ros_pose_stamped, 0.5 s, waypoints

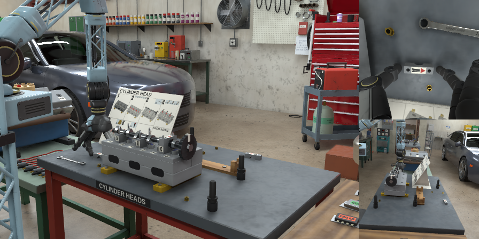R 524 -49 24, 1 0 -100, 12 99 0, 87, tips 0 -56 176, 30 125 157, 0 54 178, -30 124 157. Camera -809 -1011 524, 89 39 -21, 40 -92 0
pose: {position: {x: 0.5240, y: -0.0486, z: 0.0236}, orientation: {x: 0.063, y: 0.998, z: -0.001, w: 0.003}}
gripper: {position: 0.0872}
thumb: {thumb_x: 0.0000, thumb_y: -0.0564, thumb_z: 0.1758}
index: {index_x: 0.0303, index_y: 0.1246, index_z: 0.1571}
middle: {middle_x: 0.0000, middle_y: 0.0541, middle_z: 0.1779}
ring: {ring_x: -0.0303, ring_y: 0.1242, ring_z: 0.1573}

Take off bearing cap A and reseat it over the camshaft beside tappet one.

pose: {position: {x: 0.5243, y: -0.0483, z: 0.0234}, orientation: {x: 0.062, y: 0.998, z: -0.001, w: 0.002}}
gripper: {position: 0.0767}
thumb: {thumb_x: 0.0000, thumb_y: -0.0514, thumb_z: 0.1758}
index: {index_x: 0.0303, index_y: 0.1239, index_z: 0.1576}
middle: {middle_x: 0.0000, middle_y: 0.0491, middle_z: 0.1778}
ring: {ring_x: -0.0303, ring_y: 0.1243, ring_z: 0.1572}
